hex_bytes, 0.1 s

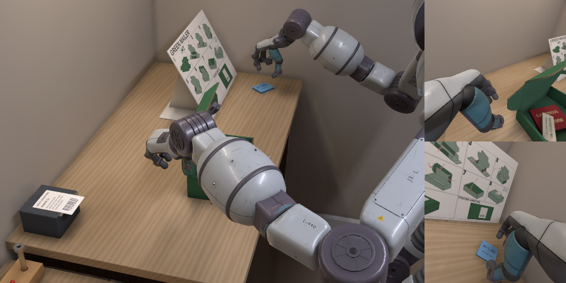R 215 943 1949, 0 100 0, -63 0 78, 39, tips 22 17 145, 22 99 147, 8 54 93. L -86 835 1188, 20 89 40, 89 0 -45, 42, tips 22 -27 153, 30 -89 155, 6 -89 155. Base. Camera 1028, 0 54 84, 100 -1 0

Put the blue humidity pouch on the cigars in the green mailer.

7D084A8A88067EF829A9A800800800800800800800800800800800800800800800A5F800800800800800800800800800800800800
